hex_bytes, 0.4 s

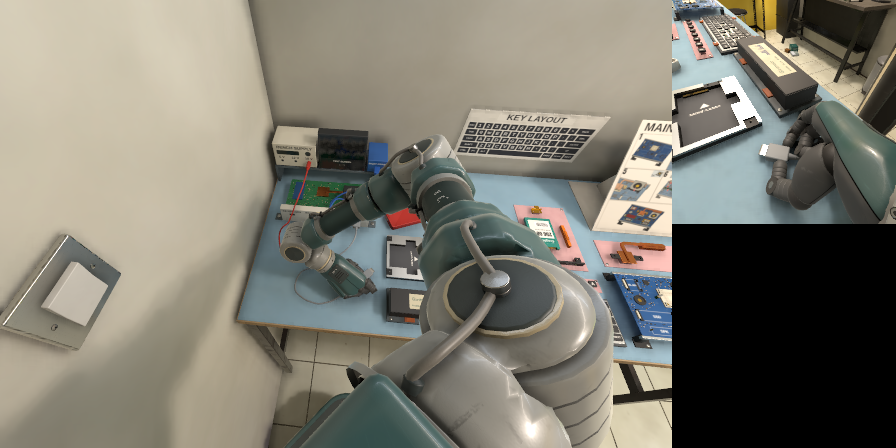R 78 722 330, 47 83 30, 59 -4 -80, 9, tips 19 28 106, 18 61 108, 7 44 74, -10 40 66, -22 39 59. Base. Head -42 55. Camera 719, 0 82 57, 100 0 0

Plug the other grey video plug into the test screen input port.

800800800800800800FFF80983E7E58097C57DF80B7FF7D88008007D98108017E0800800800800800
